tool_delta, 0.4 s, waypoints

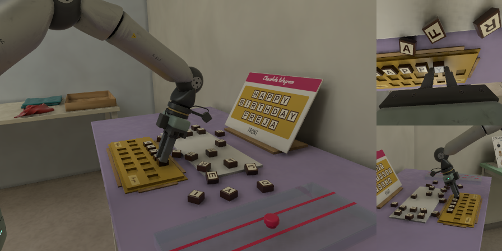R -85 285 703, -38 91 -16, 38 -1 -93, 27. Camera 322, -1 27 96, 100 4 0

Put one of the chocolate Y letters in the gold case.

R502500506500501500496
